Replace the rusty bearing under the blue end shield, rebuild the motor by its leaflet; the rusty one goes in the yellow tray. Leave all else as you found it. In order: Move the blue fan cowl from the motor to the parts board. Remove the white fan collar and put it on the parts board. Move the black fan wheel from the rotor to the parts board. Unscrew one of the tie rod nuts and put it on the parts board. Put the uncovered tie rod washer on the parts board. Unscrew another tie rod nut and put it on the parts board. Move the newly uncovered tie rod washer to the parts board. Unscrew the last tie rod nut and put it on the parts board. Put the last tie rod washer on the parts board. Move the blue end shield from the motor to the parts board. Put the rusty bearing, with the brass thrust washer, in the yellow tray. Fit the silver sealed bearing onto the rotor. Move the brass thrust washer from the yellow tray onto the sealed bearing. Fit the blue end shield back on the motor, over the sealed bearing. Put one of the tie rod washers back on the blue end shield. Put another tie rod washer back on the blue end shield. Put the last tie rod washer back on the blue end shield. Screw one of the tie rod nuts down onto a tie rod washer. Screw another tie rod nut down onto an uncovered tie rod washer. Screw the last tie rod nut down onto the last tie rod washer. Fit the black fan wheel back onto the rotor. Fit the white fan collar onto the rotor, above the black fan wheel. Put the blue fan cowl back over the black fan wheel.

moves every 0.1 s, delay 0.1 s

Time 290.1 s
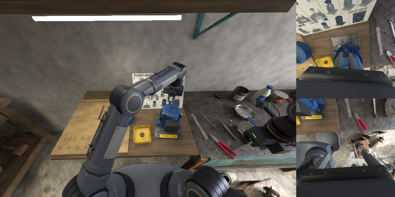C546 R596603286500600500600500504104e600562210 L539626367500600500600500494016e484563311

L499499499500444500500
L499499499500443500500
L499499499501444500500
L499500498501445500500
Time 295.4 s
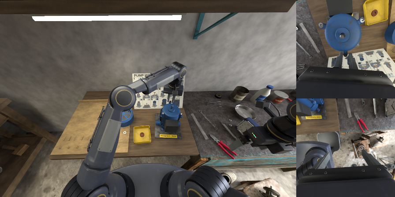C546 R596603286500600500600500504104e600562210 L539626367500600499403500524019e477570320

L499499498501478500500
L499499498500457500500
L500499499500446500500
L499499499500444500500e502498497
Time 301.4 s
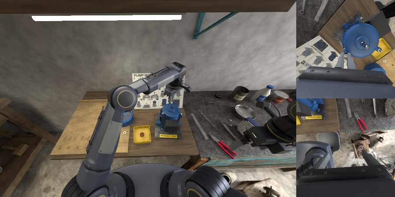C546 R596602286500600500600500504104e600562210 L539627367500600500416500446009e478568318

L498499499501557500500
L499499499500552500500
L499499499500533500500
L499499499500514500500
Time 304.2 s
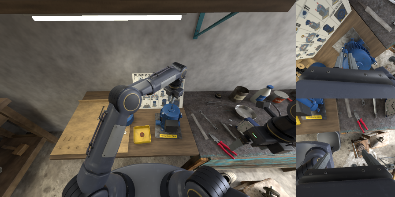C546 R596602286500600500600500504104e600562210 L539627367500600500579500438016e483564313

L499499499500444500500
L498499499500444500500
L499499499500444500500
L499499499500444500500
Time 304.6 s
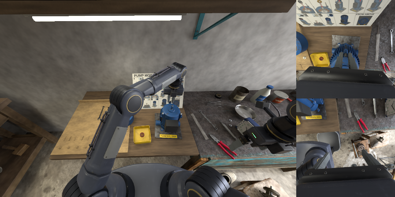C546 R596603286500600500600500504104e600562210 L539627367500600500599500514016e485563311

L499499499500444500500
L499499499501443500500
L499499498501445500500
L499499498500443500500
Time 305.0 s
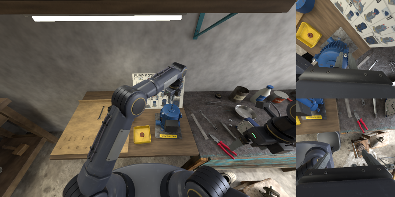C546 R596603286500600500600500504104e600562210 L539627367500600500558500581016e487562308

L499499499500444500500
L499500499500445500500
L499500499500447500500
L499499499500466500500
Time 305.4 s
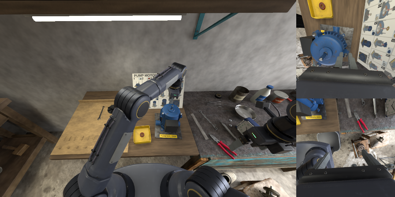C546 R596603286500600500600500504104e600562210 L539627367500600500483500599016e490562306

hold
hold
L499499499500500500484
hold
hold
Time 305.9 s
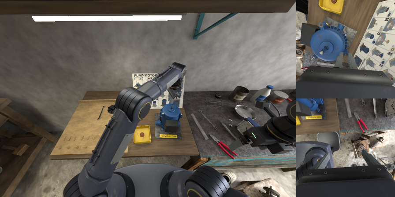C546 R596603286500600500600500504104e600562210 L539627367500600499472500596016e491562306

hold
hold
hold
L498500499501504500500
L498500499501522500500
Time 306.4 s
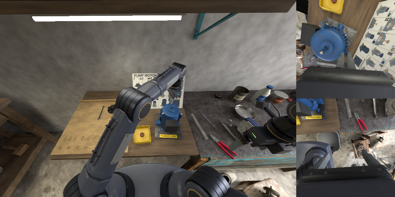C546 R596603286500600500600500504104e600562210 L539627367500600500474500596009e491562306

L498500499500543500500
L499500499499553500500
L499500499500555500500
L499500499500556500500
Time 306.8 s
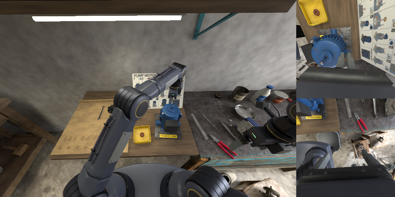C546 R596603286500600500600500504104e600562210 L539627367500600500541500591009e488562308

L499500499500556500500
L499500499500556500500
L499500499500557499500
L499500499499555500500
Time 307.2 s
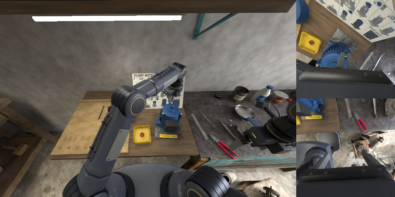C546 R596603286500600500600500504104e600562210 L539627367500600500594500534009e486562310

L499500499500556500500
L498499499500557500500e492505508
L499499499500557500500
L499499499500556500500
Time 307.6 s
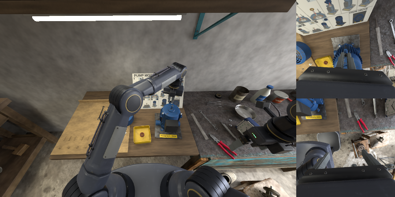C546 R596602286500600500600500504104e600562210 L539626367500600500589500455009e483564313

L499499499500556500500
L499499499500556500500
L499499499500556500500
L499499499500557499500
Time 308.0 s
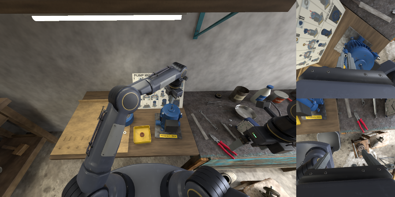C546 R596602286500600500600500504104e600562210 L539627367500600500530500405009e481565315

L499499499500556500500
L499499499500557500500
L499499499500556500500
L499499499500556499500
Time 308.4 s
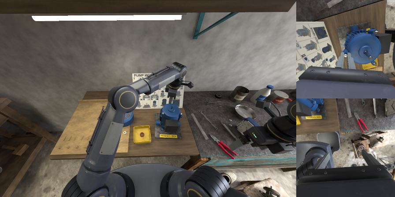C546 R596602286500600500600500504104e600562210 L539627367500600500451500413009e479567317

L499499499500555499500
L499499499500556500500
L499499499500556500500
L499499499500557500500
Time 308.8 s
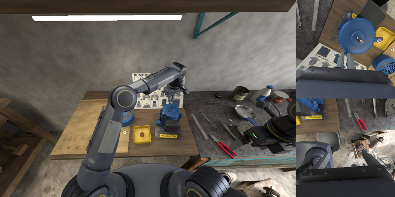C546 R596602286500600500600500504104e600562210 L539627367500600500404500473009e478569319

L499499498500554499500e495506506
L499499498500534500500
L499499499500514500500
hold
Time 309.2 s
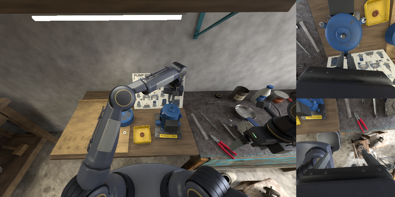C546 R596602286500600500600500504104e600562210 L539627367500600500403500524010e477570320

hold
L499499499500500500510
L499499499500500500508
hold
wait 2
